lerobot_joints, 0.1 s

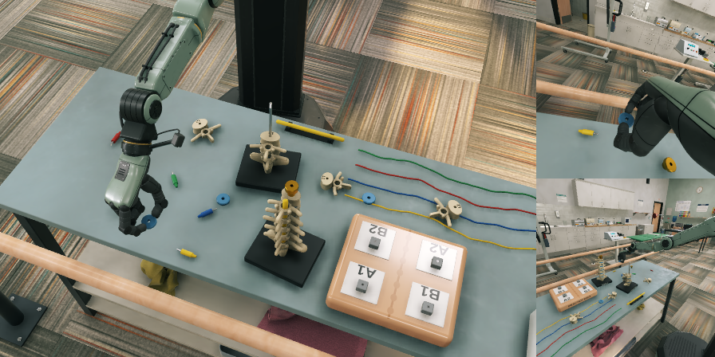R joints 11 52 29 10 -39 15, 902 -94 95, 17 30 -94, 91 -42 3, 13, tips 23 33 129, 24 77 132, 8 54 78, -14 51 70. Torso joints 675. Base. Camera 1452 271 1097, -58 -10 -81, -18 98 1
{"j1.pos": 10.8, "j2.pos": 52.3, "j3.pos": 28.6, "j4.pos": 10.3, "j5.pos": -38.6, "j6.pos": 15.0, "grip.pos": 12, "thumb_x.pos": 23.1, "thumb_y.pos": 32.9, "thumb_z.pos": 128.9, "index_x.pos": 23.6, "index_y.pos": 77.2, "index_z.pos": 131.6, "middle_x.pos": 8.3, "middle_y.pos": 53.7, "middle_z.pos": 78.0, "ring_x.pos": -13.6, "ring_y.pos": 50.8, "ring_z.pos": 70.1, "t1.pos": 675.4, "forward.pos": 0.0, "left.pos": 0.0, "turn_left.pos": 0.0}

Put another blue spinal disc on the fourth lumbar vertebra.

{"j1.pos": 10.7, "j2.pos": 51.3, "j3.pos": 31.1, "j4.pos": 10.6, "j5.pos": -40.2, "j6.pos": 14.5, "grip.pos": 0, "thumb_x.pos": 22.3, "thumb_y.pos": 34.7, "thumb_z.pos": 127.4, "index_x.pos": 24.5, "index_y.pos": 71.4, "index_z.pos": 128.9, "middle_x.pos": 8.3, "middle_y.pos": 53.0, "middle_z.pos": 78.3, "ring_x.pos": -13.6, "ring_y.pos": 50.8, "ring_z.pos": 70.2, "t1.pos": 675.3, "forward.pos": 0.0, "left.pos": 0.0, "turn_left.pos": 0.0}
